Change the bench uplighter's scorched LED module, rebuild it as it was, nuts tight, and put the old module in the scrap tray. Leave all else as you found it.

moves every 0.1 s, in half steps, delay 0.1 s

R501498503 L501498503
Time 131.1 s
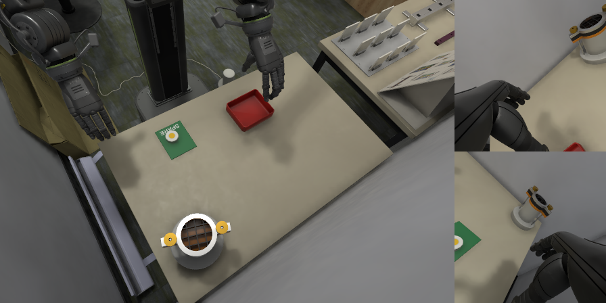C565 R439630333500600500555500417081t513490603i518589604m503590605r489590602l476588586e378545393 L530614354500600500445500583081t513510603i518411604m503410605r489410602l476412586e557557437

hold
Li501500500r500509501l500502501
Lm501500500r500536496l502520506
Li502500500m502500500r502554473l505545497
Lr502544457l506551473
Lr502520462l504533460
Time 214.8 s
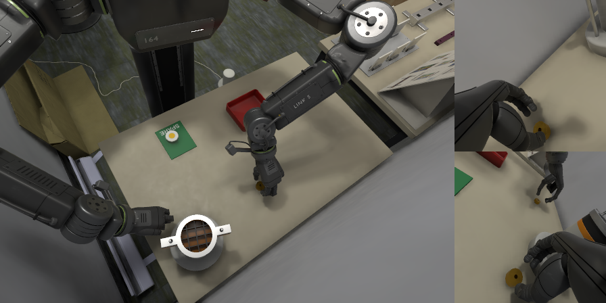C565 R470663279500600500599500514032t512517604i520562605m505561605r492534555l482533548e390588308 L541663305500600499449501586031t512482604i520439605m505438605r491466554l482467548e581579365

R500398500505570494500e463434522 L441410423494528504500l500500501e466456473
R504398497505574494500l501500501 L438414420494530504500e463454471
R512400488506576492500 L437414419491530505500l501500501e457450469
R520406476506578492500 L437414419491530505500e458460471
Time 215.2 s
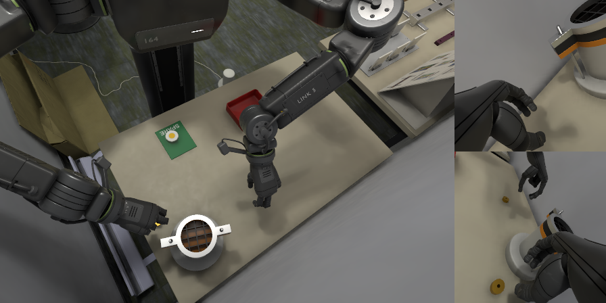C565 R470646279503600502597498477032t512517604i520562605m505561605r492534555l482533549e383577311 L532648293498600496463503593031t512482604i520439605m505438605r491466555l481467549e576571361

R531418462504578491500 L437414419493530506500
R543430447502578492500 L438418420493530506500
R548450436500576491500 L443432429493532506500
R549472435500576491500 L453454440493530506500
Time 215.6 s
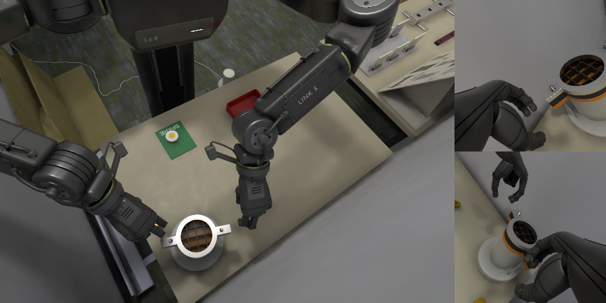C565 R475632273508600502578495438032t512517604i520562605m505561605r492534555l482533550e385570311 L521634279495600494479505598031t512482604i520439605m505438605r491466555l482467550e569565356

R540506448499568493500 L468500460493526506500
R529540467499556493500 L482542476493522506500e490536484
R516568485498536495500 L492572489
R508578497 L496580498
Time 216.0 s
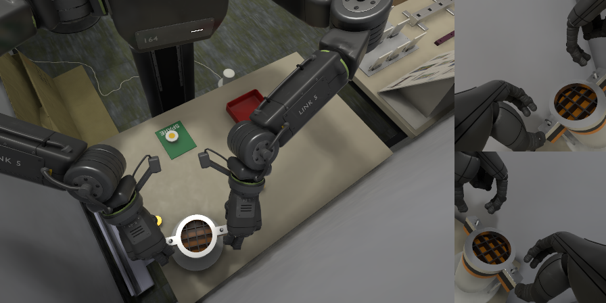C565 R481632263512599499548493413032t512517604i520562605m505561605r492534555l482533550e394570306 L514631271491599492495508600031t512482604i520439605m505438605r491466555l482467550e565567353

R502568501498508499500 L499568502
R498550504 L500548504500502500500
L502526505
R500512504
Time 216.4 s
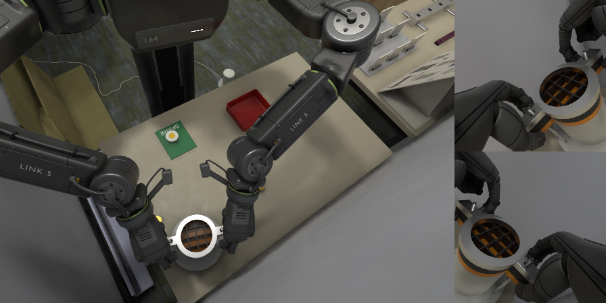C565 R482643262513599497541492409032t512517604i520562605m505561605r492534555l482533550e397576304 L514643270490599491498509600031t512482604i520439605m505438605r491466555l482467550e564574351

hold
L501500503
hold
hold
Rt501505500i500496500m500495500 Lt501496500i500504500m500505500
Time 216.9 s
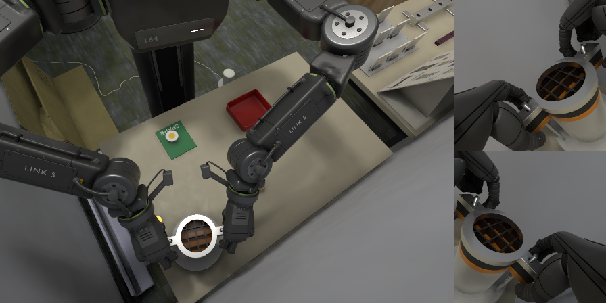C565 R482645263513599497540491409032t512517604i520562605m505561605r492534555l482533550e398577304 L514645270490599491498509600031t512482604i520439605m505438605r491466555l482467550e564575351

hold
Ri500496500m500495500 L499498502i500504500m500505500
Rt500499500i500496500m500495500 Lt500497500i500504500m500505500
Ri500496500m500495500 Li500504500m500505500
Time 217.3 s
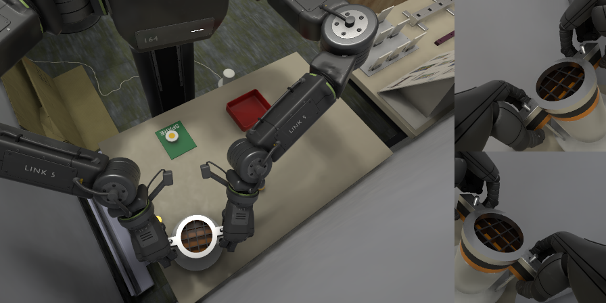C565 R482645263513599497541492409023t513521604i520557605m505556605r492534555l482533550e398577304 L514645270490599491498509600023t513479604i520443605m505444605r491466555l482467550e564575351

Ri500496500m500495500 Lt500502500i500504500m500505500
Ri500496500m500495500 Li500504500m500505500
Ri500496500m500495500 Li500504500m500505500
Ri500496500m500495500 Li500505500m500505500
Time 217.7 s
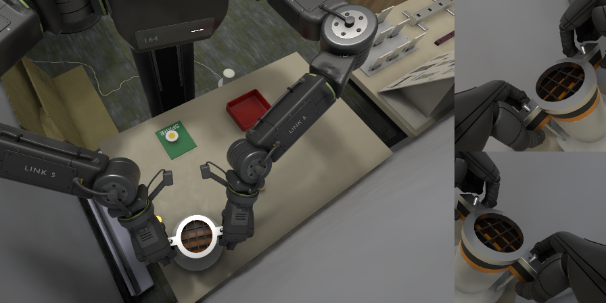C565 R482645263513599497541492409019t512520604i520553605m505550605r492534555l482533550e398577304 L514645270490599491498509600019t513480604i520448605m505450605r491466555l482467550e564575351

Ri500495500m500495500 Li500505500m500505500
Ri500495500m500499500 Li500499500m500505500
Rt500504500i500499500m500498499 Lt500496500i499502499m500501499
Rt501511498i499497498m500496497r500500498l500500499 Lt501490498i499505498m500503497r500500499l500500499
Rt501517496i499494497m500493496l500500498 Lt501484497i499508498m499506496r500500497l500500498
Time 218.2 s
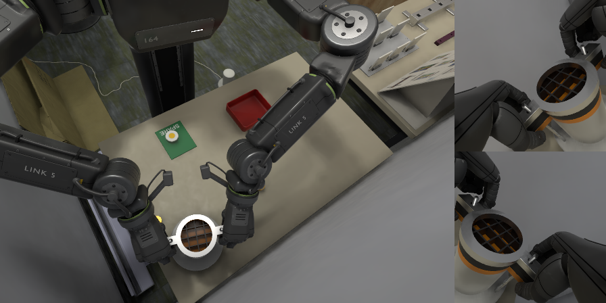C565 R482645262513599497540492409017t512519604i520549606m505547606r492534555l482533550e398577304 L514645270490599491498509600017t513481604i520450605m505454606r491466555l482467550e564575351

Rt501517495i498492497m500492496r500500497 Lt501483496i499508497m499508496
Rt501515497l501500498 Lt500489498i499506498m499505498l501500498
Rt501512497i499494498m499493497r500500498l501500498 Lr500500498l501499498
Rr500500498 Lr500500498
Rr500500498l500500498 Lr500500498l500500498
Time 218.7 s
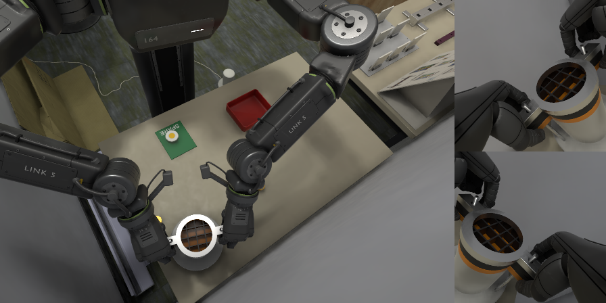C565 R482645263513599497540492409014t513521604i520549605m506546605r492533552l483533547e398577304 L514645270490599491498509600014t513479604i520451605m505454605r491466552l482466546e564575351

Rt500512497r500500498l500500498
Lr500500498l500500498
Rr500500498l500500498
hold
Lr500499498l500499499
hold
Rr500501499l500501500
R501494503 L501494503
R501486503e507488499 L501488503
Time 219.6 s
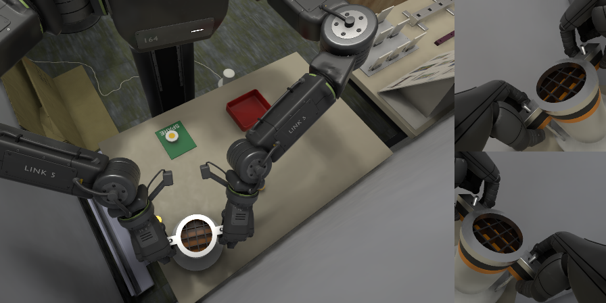C565 R482645263513599497540492409014t513521604i520549605m505546605r492534548l482534544e398577304 L514645270490599491498509600014t513479604i520451605m505454605r492465548l482465543e564575351

R501478503 L501480503
R501474503 L500474504
R500478504r499501499l500501499 L500476504
Le496488498
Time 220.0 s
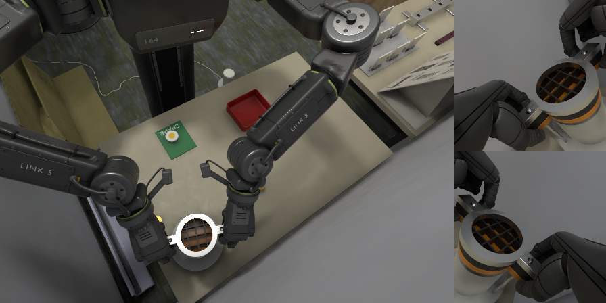C565 R482642263513599497540492409014t513521604i520549605m505546605r492534548l482534544e397575304 L514642270490599491498509600014t513479604i520451605m505454605r492465547l482465543e565574351

R501492503
Rt500513497r500501500
Rt500512497
hold
R501496503m500494497 L501496503
